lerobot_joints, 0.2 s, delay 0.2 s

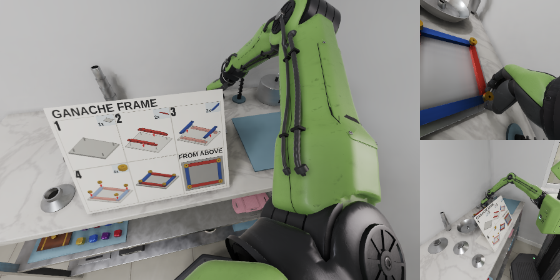R joints -54 137 73 20 121, 596 -465 37, -4 -13 -99, 97 24 -7, 18, tips 13 29 124, 24 62 124, 5 63 125, -10 43 55. Torso joints 602. Base. Head -38 48. Camera 112 -49 496, 53 -41 -74, -62 -79 0
{"j1.pos": -54.4, "j2.pos": 136.8, "j3.pos": 72.8, "j4.pos": 20.5, "j5.pos": 121.4, "grip.pos": 19, "thumb_x.pos": 12.6, "thumb_y.pos": 29.3, "thumb_z.pos": 123.7, "index_x.pos": 24.0, "index_y.pos": 62.4, "index_z.pos": 124.0, "middle_x.pos": 5.4, "middle_y.pos": 62.9, "middle_z.pos": 124.6, "ring_x.pos": -10.0, "ring_y.pos": 43.0, "ring_z.pos": 55.3, "t1.pos": 602.5, "forward.pos": 0.0, "left.pos": 0.0, "turn_left.pos": 0.0, "pan.pos": -38.0, "tilt.pos": 48.1}

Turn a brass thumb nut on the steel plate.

{"j1.pos": -55.0, "j2.pos": 137.4, "j3.pos": 71.7, "j4.pos": 22.0, "j5.pos": 120.5, "grip.pos": 6, "thumb_x.pos": 12.5, "thumb_y.pos": 27.9, "thumb_z.pos": 123.8, "index_x.pos": 23.5, "index_y.pos": 63.5, "index_z.pos": 124.0, "middle_x.pos": 5.4, "middle_y.pos": 63.8, "middle_z.pos": 124.3, "ring_x.pos": -10.0, "ring_y.pos": 42.6, "ring_z.pos": 55.7, "t1.pos": 602.5, "forward.pos": 0.0, "left.pos": 0.0, "turn_left.pos": 0.0, "pan.pos": -37.9, "tilt.pos": 48.1}
